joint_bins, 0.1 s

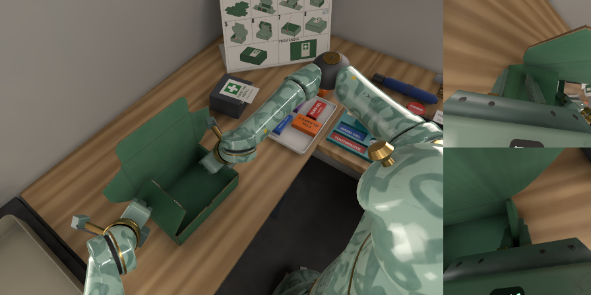R joints 106 31 -105 112 -152 91 66, 567 -115 31, 53 -4 -85, -8 -100 0, 9. L joints 75 45 -57 112 -139 79 41, 589 134 91, 50 -45 -74, -6 -87 48, 37. Torso joints 228. Base. Camera 261 198 724, 36 -44 -82, -80 -60 -2

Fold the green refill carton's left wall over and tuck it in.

128 128 128 128 128 128 128 0 131 123 123 127 122 132 130 89 128 128 128 128
